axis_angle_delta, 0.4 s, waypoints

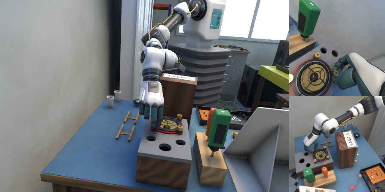R 428 -690 137, 0 0 -100, 86 -51 0, 11, tips 15 35 123, 24 60 125, 6 61 125, -10 40 64, -22 39 58. Base. Camera 878 -1057 456, -76 54 -36, 55 83 7

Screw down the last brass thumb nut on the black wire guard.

position: 0.1 0.1 0.0; rotation: 0.01 0.00 -1.00 40.0; gripper: 0.0; thumb: 0.2 1.3 -0.4; index: -0.1 -0.7 -0.2; middle: 0.0 -0.7 -0.3; ring: 0.0 0.0 -0.4; little: 0.1 0.0 -0.3
base: 0.0 0.0 0.0
